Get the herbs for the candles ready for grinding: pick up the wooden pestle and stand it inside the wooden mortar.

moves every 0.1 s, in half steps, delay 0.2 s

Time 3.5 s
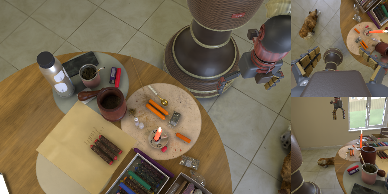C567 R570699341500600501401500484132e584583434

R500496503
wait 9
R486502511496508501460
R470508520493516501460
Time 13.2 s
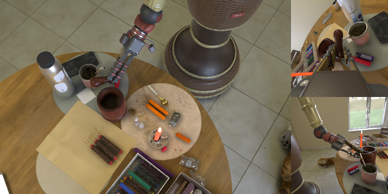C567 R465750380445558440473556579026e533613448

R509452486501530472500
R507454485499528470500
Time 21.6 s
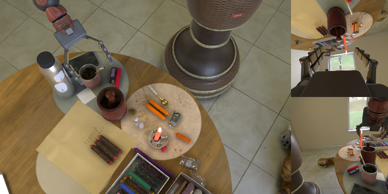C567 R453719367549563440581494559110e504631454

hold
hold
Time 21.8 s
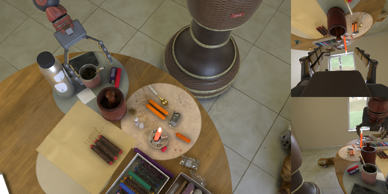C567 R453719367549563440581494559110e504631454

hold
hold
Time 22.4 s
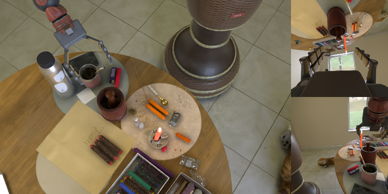C567 R453719367549563440581494559110e504631454

done
